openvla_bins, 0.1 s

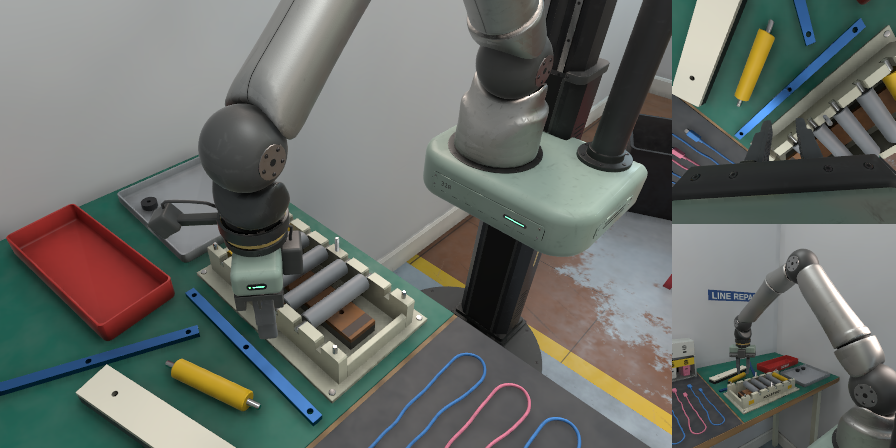R -79 106 592, 1 77 64, -10 -63 77, 30. Base. Camera 539, -1 -77 -64

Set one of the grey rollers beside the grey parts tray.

143 121 136 127 102 107 69 128 128 128
